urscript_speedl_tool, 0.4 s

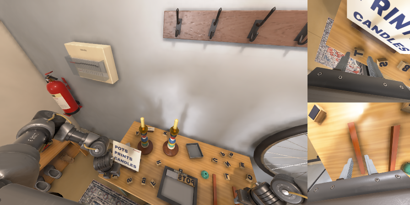R 469 777 78, 0 100 0, -95 0 31, 35. L -250 768 210, 0 100 0, 100 0 -5, 52. Base. Camera 823, 0 65 76, 100 0 0

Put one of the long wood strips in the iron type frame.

speedl(in_tool([-0.001, 0.001, 0.017, 0.00, 0.00, 0.00]), a=5) # right
rq_move(174) # right
speedl(in_tool([0.000, 0.000, 0.000, 0.00, 0.00, 0.00]), a=5) # left
rq_move(135) # left
set_base([0.000, 0.000, 0.000])
